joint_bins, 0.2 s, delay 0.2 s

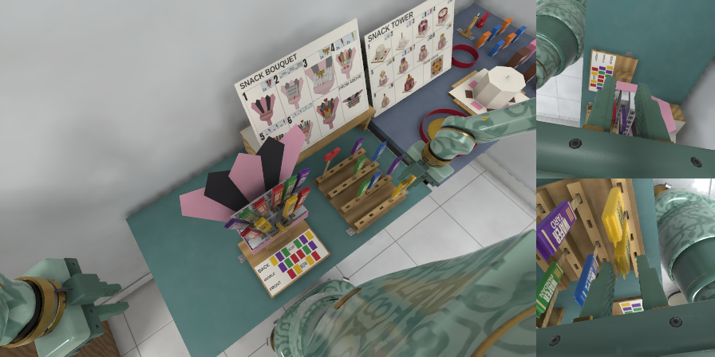R joints 59 78 -110 108 -118 41 114, 264 -387 143, 3 21 -98, -100 1 -3, 25. L joints 101 76 -96 122 131 -100 -14, 359 311 436, 1 -18 -98, 100 -1 1, 22. Torso joints 495. Base. Camera 190 105 905, 38 -21 -90, -58 -82 -5

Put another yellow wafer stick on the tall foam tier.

129 125 128 125 133 131 124 57 128 127 128 127 128 128 128 50 128 128 128 128
